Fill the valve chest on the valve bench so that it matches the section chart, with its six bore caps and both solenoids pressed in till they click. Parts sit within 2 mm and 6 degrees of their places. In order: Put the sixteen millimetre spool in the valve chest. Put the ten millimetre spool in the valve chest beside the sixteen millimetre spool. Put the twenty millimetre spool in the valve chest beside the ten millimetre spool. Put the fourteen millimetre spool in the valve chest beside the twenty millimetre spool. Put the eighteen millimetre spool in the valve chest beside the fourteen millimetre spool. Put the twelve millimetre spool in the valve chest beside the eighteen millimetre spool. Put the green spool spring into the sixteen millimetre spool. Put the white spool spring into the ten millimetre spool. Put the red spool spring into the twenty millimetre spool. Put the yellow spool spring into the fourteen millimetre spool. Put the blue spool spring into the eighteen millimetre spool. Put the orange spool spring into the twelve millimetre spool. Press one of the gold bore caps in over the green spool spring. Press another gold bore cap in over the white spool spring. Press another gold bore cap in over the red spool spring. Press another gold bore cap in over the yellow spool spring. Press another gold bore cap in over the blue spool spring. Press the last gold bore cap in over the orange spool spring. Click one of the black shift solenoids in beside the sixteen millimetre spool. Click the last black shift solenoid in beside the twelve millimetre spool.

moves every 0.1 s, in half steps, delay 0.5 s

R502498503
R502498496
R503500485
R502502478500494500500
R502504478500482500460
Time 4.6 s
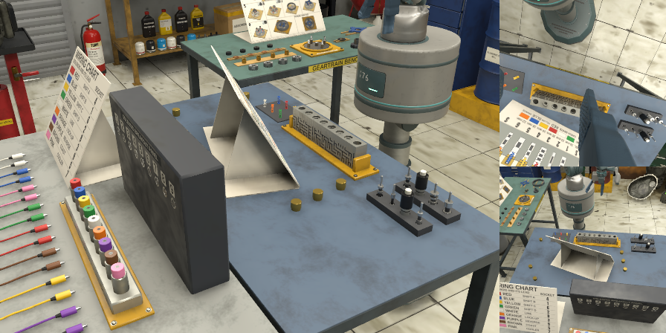C530 R593602608500600499547500412090e625489683

R504506475500472500460
R506510462498468501460
R507512448498466501468
R506516441499464498500
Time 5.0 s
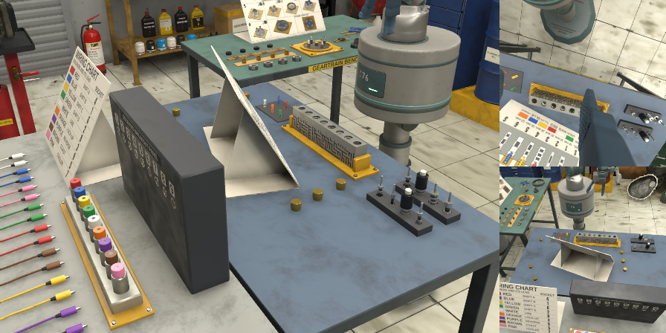C530 R593602605500600500547500412090e624489682

R506516441499464498500
R506516441500464500500
R509516442498464501500
R508516440497464499500
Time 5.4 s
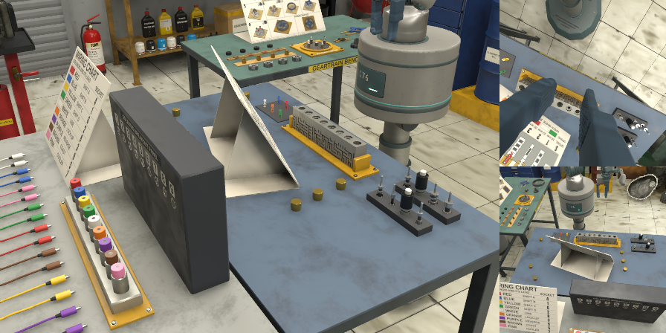C530 R594605598499600500564500423031e622491676

R506516441499464498500
R506516441500462500500
R506516441498462501500
R508516440497464499500
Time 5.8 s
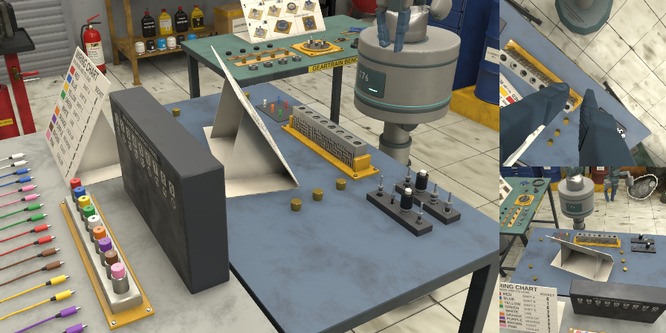C530 R595608586500600500580500441020e620495664

R508516440497464499500
R506516441499464498500
R506516441500464500500
R506516441498464501500
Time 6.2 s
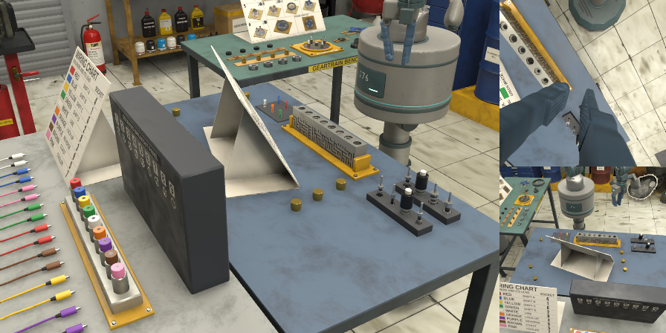C530 R597612571500600501595501468020e618500652

R508516440498464501500
R508516440497464499500
R506516441499464498500
R506516441500464500500
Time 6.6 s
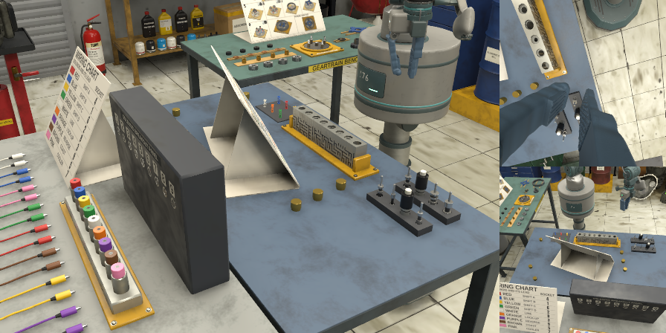C530 R598616558500600500600500494020e617507641

R505518449498464501500
R505520460497464499500
R505530472497474499500
R503548477
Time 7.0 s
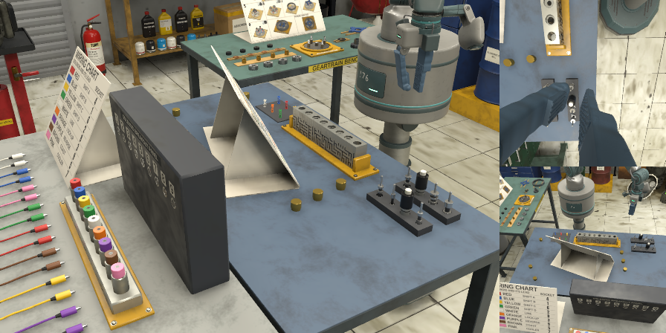C530 R599620545500600500598500521020e617515631

R503572485
R501592495
R501600502
R500598504
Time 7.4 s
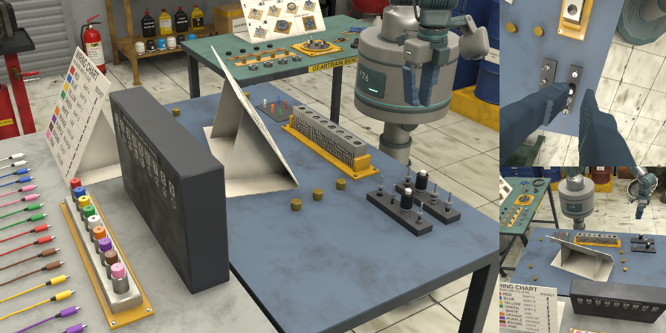C530 R600625534500600500589500546020e617525622

R500578504
R500552504
R500524504
hold
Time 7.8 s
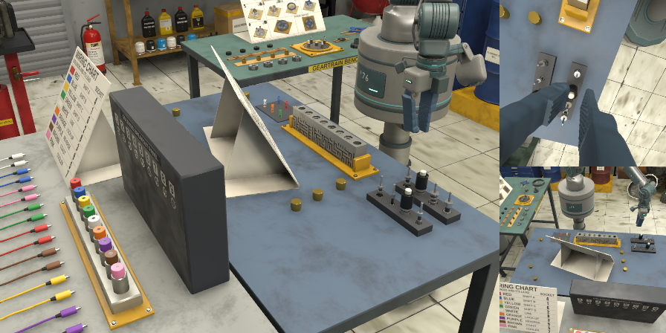C530 R601642531500600500588500548020e616534615

hold
R501496502
R501498502
R499500498
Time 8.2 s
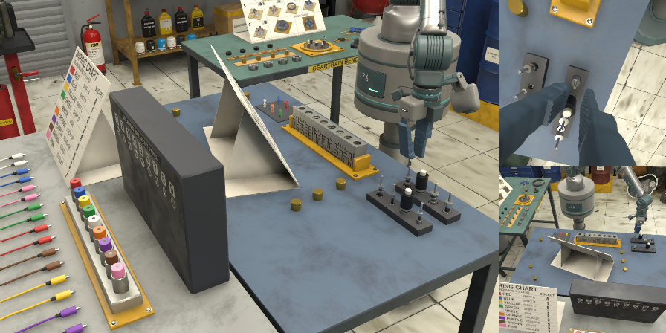C530 R601657531500600500588500548020e615542611

R494500490
R493508488
R494522494
R498534501500500500500
R500542504
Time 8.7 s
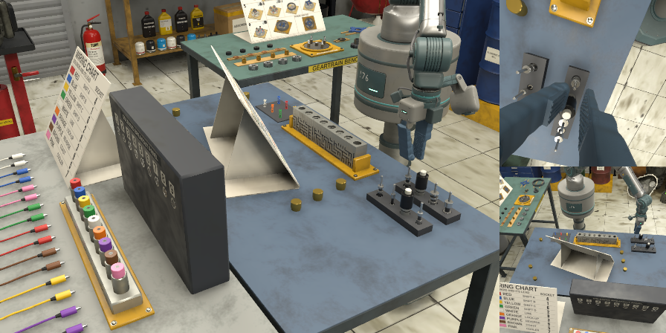C530 R601658531500600500588500548020e615542610

R502536503
R501522502
R500506500
R498502501
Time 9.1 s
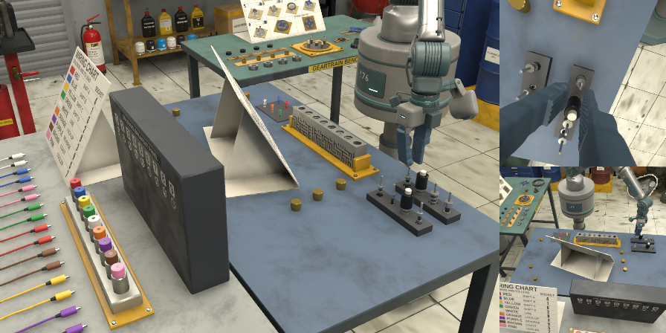C530 R599660528500600500588500548020e614546609

hold
R499498503
R500498504500500500480
hold
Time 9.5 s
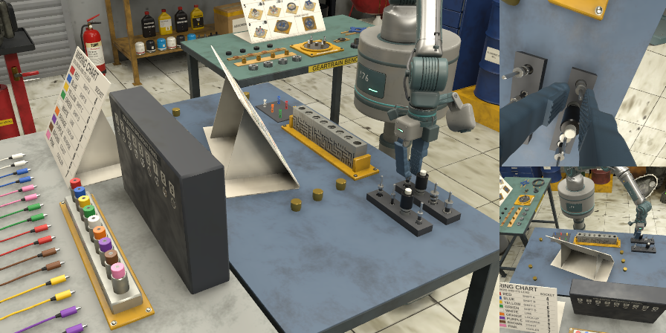C530 R599668528500600500588500548020e614551607

hold
R501496502
hold
R501488502
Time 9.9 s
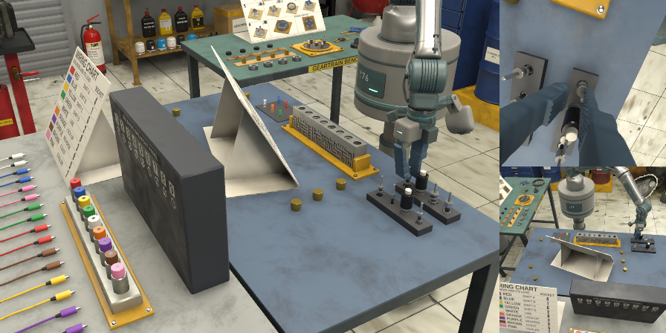C530 R599669528500600500588500548020e613552606

R502478503
R502472503
R500472504
R499476503
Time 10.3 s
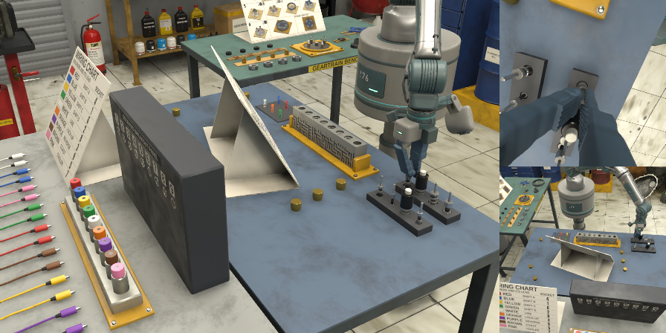C530 R599669528500600500588500548004e613552606

hold
hold
hold
hold
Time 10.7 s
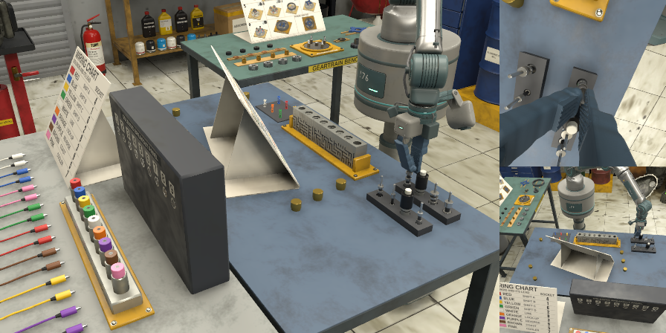C530 R599665528500600500588500548004e614550607

hold
hold
R503494505
R503492505
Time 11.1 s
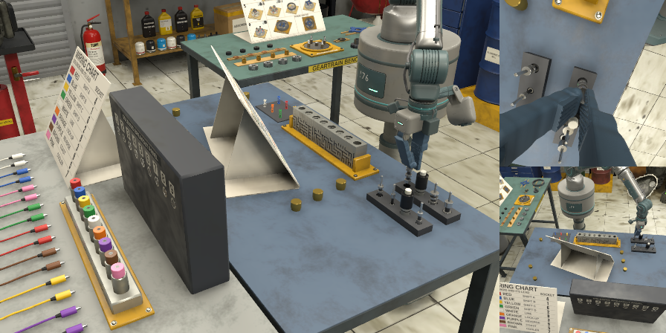C530 R599664528500600500588500548004e614548608

hold
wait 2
R496488509
R489478518
R472468536
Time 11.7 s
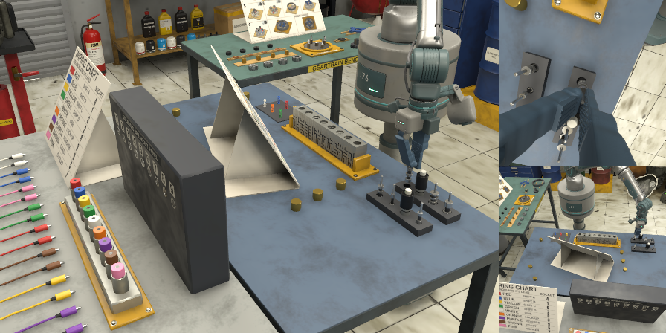C530 R599663528500600500588500548004e614548608

R458462552
R448458562
R443456569502500499500
R442456572
R440458573
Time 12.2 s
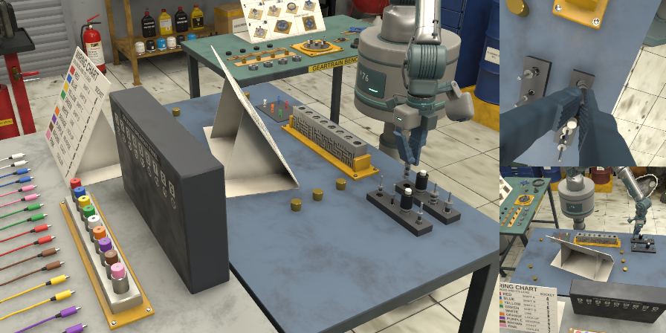C530 R597661531500600500588500548004e613546609

R439464574
R439470574502500499500
R445476568
R453484559
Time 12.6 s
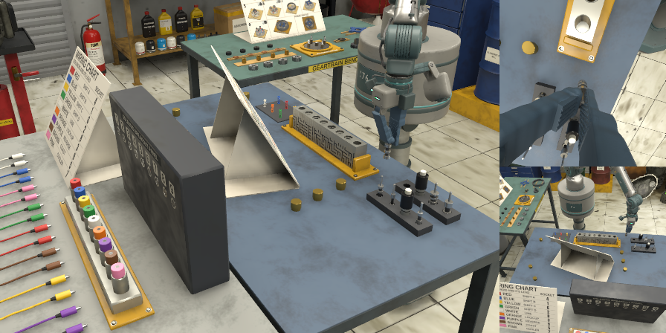C530 R587654542501600500588500548004e608534617

R468496541503500501500
R483506523
R494506510
hold
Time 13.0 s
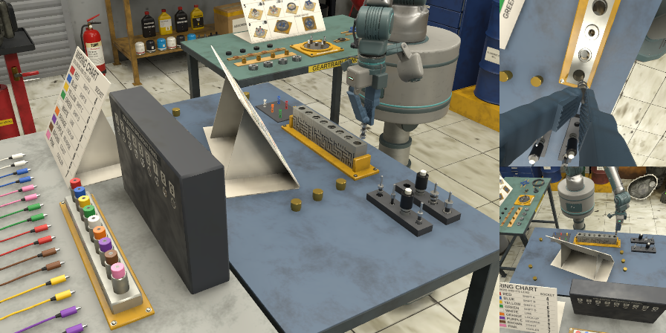C530 R573646559501600500588499548004e602524627

hold
R500508504
R500520504499500503500
R500526504
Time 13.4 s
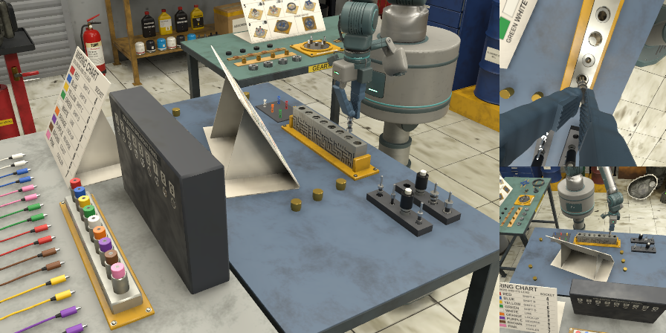C530 R566646566501600501588498548004e598521631

R502522503
R502522503
R502522503
R500530504
R502536503
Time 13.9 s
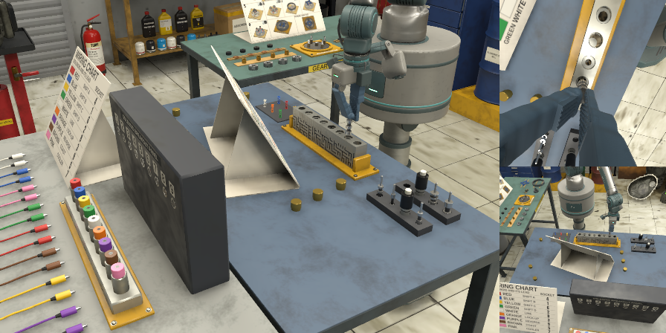C530 R566648566501600501588499548004e597522630

R502532503
R501520502
hold
hold
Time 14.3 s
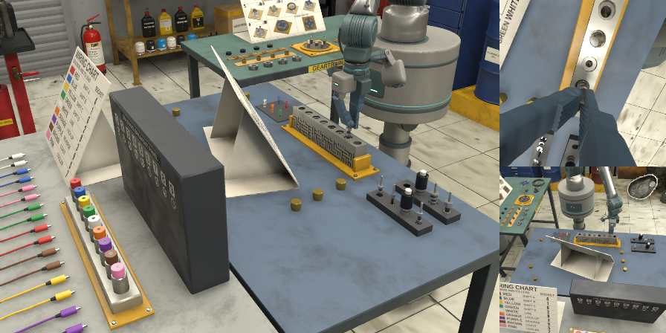C530 R566654566500600501588499548004e597525628

hold
R501498502500500500514
hold
hold
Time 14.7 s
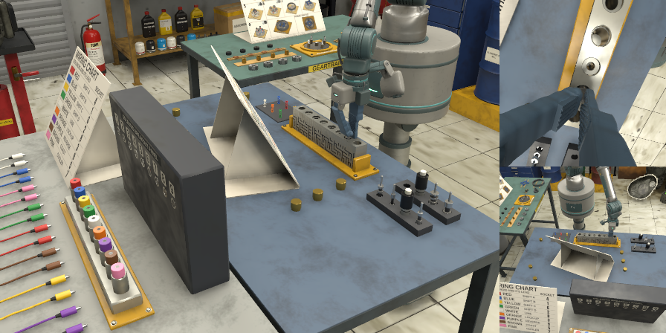C530 R566661566500600501588499548004e595529626

hold
hold
R500498504
R503498505
R506498506
